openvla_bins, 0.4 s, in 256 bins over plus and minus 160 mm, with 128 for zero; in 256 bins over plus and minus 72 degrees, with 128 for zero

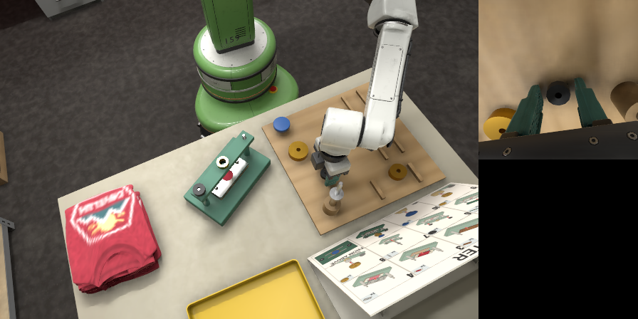R 228 35 896, 10 45 89, 29 84 -45, 44. Base. Camera 1660, -10 -45 -89

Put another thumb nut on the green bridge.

128 128 128 128 128 128 54 128 128 128
